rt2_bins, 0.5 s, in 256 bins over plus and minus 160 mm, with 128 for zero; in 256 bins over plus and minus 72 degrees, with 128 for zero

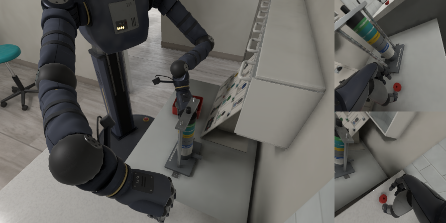R 711 -366 217, 0 0 -100, 68 73 0, 25, tips 15 19 125, 15 74 125, 6 43 74, -10 40 66, -22 39 60. L 473 -10 49, 0 0 -100, -89 46 0, 24, tips 15 -20 125, 15 -74 125, 6 -43 74, -10 -41 66, -22 -39 60. Camera 865 -474 661, -53 51 -68, 69 72 0

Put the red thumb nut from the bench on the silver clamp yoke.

0 127 128 109 128 128 128 190 128 128 128 128 128 128 128 128 128 128 128 128 128 128 128 127 129 109 128 128 128 189 128 128 128 128 128 128 128 128 128 128 128 128 128 128 128
